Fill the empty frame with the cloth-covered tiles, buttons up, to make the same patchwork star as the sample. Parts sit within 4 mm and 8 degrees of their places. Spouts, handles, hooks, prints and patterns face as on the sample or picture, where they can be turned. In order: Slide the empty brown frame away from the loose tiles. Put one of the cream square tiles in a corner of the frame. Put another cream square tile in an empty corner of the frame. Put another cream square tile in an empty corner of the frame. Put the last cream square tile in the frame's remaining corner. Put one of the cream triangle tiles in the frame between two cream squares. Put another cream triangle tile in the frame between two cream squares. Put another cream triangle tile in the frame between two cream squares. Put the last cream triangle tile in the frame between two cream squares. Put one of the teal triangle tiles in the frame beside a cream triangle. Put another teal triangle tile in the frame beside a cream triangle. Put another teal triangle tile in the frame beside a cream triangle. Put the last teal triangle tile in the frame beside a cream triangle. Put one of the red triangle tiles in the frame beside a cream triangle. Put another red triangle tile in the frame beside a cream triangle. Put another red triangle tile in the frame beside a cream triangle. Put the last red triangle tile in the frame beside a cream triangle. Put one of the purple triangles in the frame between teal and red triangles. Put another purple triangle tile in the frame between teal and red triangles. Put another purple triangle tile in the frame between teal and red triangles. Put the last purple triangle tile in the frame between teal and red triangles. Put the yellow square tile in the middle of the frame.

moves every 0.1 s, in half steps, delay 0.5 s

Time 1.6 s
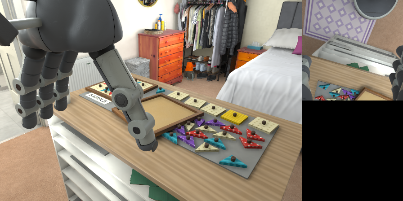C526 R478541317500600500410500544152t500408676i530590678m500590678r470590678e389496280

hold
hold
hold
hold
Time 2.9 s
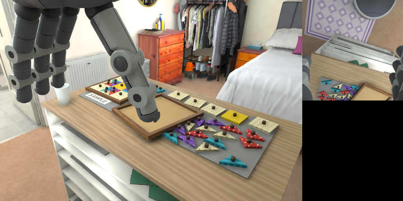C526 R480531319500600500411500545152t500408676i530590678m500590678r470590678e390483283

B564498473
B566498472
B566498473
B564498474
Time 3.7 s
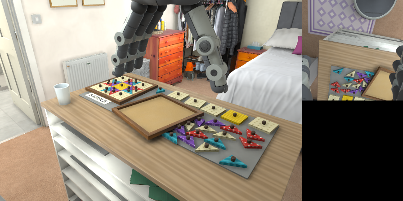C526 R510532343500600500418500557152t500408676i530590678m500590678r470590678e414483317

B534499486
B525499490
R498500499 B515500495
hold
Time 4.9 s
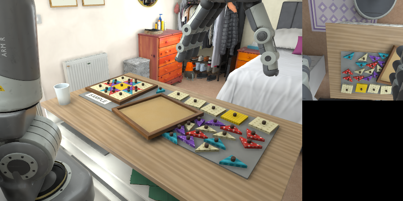C526 R539531362500600500425500566152t500408676i530590678m500590678r470590678e443483350

Ri500504499r500504499
Ri500514494r500514494
Ri500522488r500522488
Ri500521488r500521488
Ri500516489r500516489
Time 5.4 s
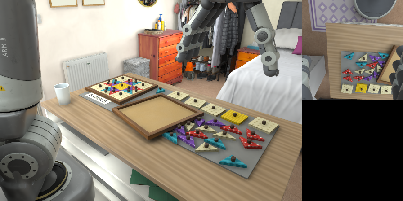C526 R539531362500600500425500566152t500408676i530590678m500590678r470590678e443483350

Ri500513490r500513490
Ri500510492r500510492
Ri500507494r500507494
Rt500502500m500499500
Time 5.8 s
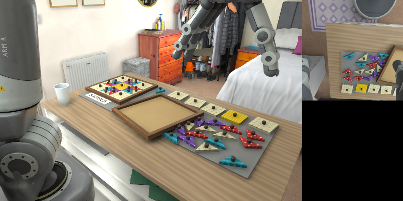C526 R539531362500600500425500566152t500407676i530610669m500590678r470610669e443483350

R497508508t500510500m500490500
R495518519t500512500m500488500
R493526531502502501500t500511499m500489499
R492530540t500509499m500490499
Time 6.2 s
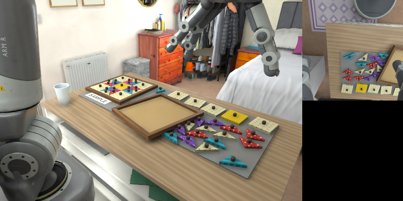C526 R539531362500600500425500566152t500407676i530623658m500590678r470623658e443483350

R491534543501502503500t500507500m500489500
R488540549t500507500m500488500
R489544553502504501500t500507500m500488500
R488546557502504501500t500507500m500488500
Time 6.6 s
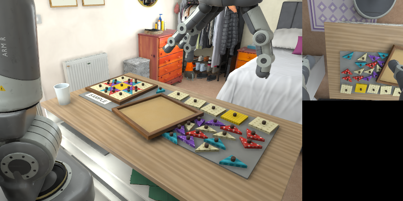C526 R538534366500600501426499567136t500419676i530624657m500578678r470624657e442483350

R486548561502504501500t500507500m500488500
R487552565504504501500t500508500m500488500
R486556567503504503500t500509500m500488499
R486556567503504503500t500509500m500488493
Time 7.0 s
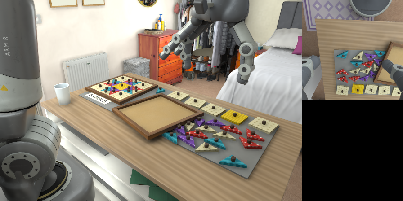C526 R536543377498600501427498569114t500427676i530624657m500565678r470624657e442483351

R487558570504504501500t500510500m500488488
R488560572506506502500t500510500m500487484
R490560575506506502500t500510499m500489488
R490564573504506501500t500509499m500490494
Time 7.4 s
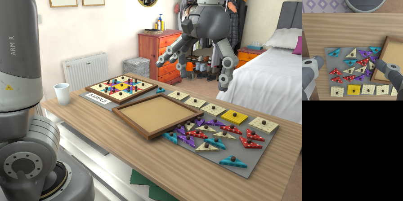C526 R533554391496600502430496571092t500435676i530624657m500550678r470624657e444483353

R490564573504504501500t500511492m500491498
R492564574506504502500t500512487m500494499
R495564571506506502500t500512484m500495500
R497562567504506501500t500512488m500496500
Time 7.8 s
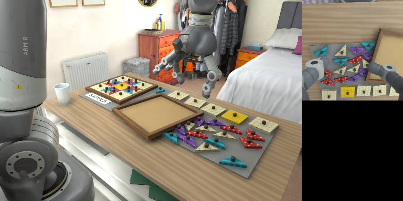C526 R531565405495600505433493574068t500444676i530624657m500535664r470624657e447484355

R499560566504504501500t500509493
R500560564504504499500t500507498
R504560559504504499500t500505500
R507558556504504501500t500505501
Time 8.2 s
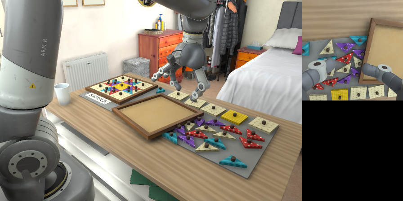C526 R529581424493599507437490577042t500460665i530624657m500525660r470624657e457487362

R512554549504502501500t500503500m500499499
R514552543504502499500t500505499i500497503m500494498r500497503
R514546537504502499500t500503500i500501500m500501500r500501500
R516542531t500503499i500498501m500496499r500498501
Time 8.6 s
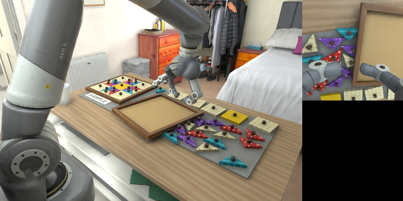C526 R528592436492599509439488578030t500469657i530624657m500522660r470624657e463490368

R518536526503502499500t500501500i500501499m500503501r500501499
R517532517i500502498r500502498
R512520509502502501500i500503497r500503497
Ri500504496r500504496
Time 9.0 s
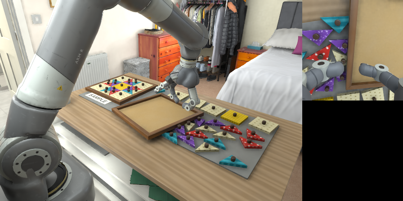C526 R531605448491599511441485580022t500474658i530624658m500519659r470624658e473497377

Ri500504496r500504496
Ri500503497r500503497
hold
R507506505
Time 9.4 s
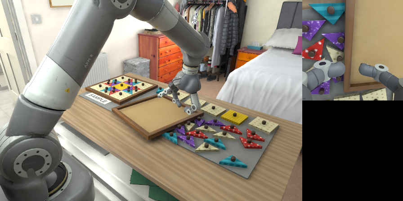C526 R534611452491599512442485580023t500475658i530622660m500522660r470622660e478501380

R515510512i500503497r500503497
R524516517
R532524522i500503497r500503497
R539530527501500498500i500503497r500503497
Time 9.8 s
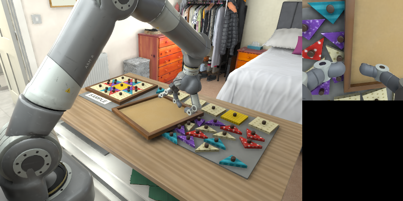C526 R535611452491599513443484580023t500475658i530620661m500522660r470620661e478501380

R539536527i500503497r500503497
R529540519i500507494r500507494
R514542509t500502500m500499500
R504534501t500505500m500495500
